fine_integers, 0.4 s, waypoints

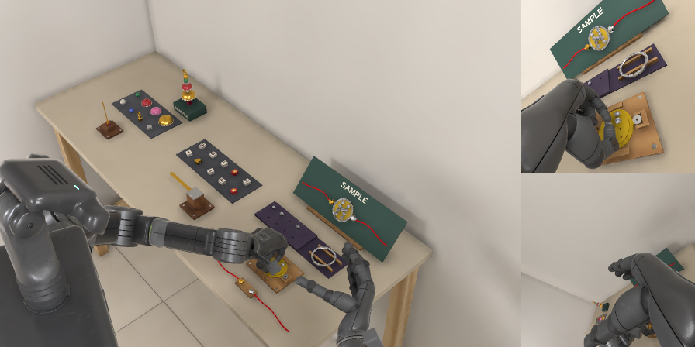R 467 -50 346, -28 94 17, 96 29 -5, 96, tips 15 -12 123, 21 106 124, 4 106 125, -13 107 122, -28 104 102. L 486 237 20, 12 6 -99, -87 -47 -14, 0, tips 17 -34 107, 19 -54 109, 6 -44 68, -10 -41 61, -21 -40 55. Camera 115 -667 1228, 26 69 -68, 92 -39 -4
46713,-5027,34604,-9139,-11600,-10142,9600,1495,-1202,12307,2111,10563,12425,395,10632,12533,-1254,10667,12163,-2814,10435,10223,48635,23705,1952,-25949,15446,-1129,9,1748,-3406,10666,1865,-5416,10882,603,-4415,6809,-951,-4110,6084,-2095,-4028,5477

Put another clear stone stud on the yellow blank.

46668,-4956,34629,-9136,-11590,-10157,9600,1492,-1200,12307,2112,10562,12425,393,10631,12533,-1256,10666,12164,-2815,10434,10224,48636,23702,1552,-25958,15449,-1081,0,1767,-3434,10535,1900,-5116,10723,590,-4369,6847,-962,-4075,6100,-2060,-4030,5470
